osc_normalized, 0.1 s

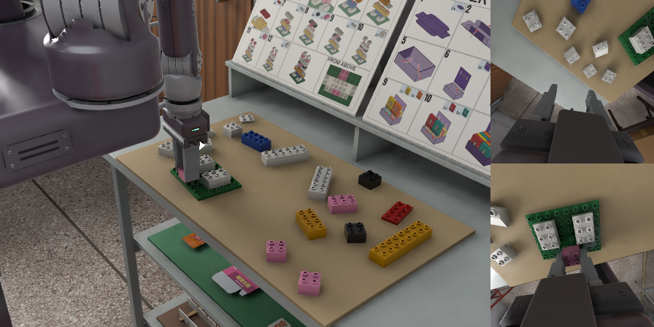R 311 57 46, -1 0 -100, -14 -99 0, 30. L 429 259 121, 0 0 -100, -88 -48 0, 57. Base. Camera -222 -811 639, 53 68 -50, 79 -62 -1

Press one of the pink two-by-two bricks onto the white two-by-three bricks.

[0.000, 0.000, 0.000, 0.000, 0.000, 0.000, 1.00, 0.000, 0.000, 0.000, 0.000, 0.000, 0.000, -0.22, 0.000, 0.000, 0.000]
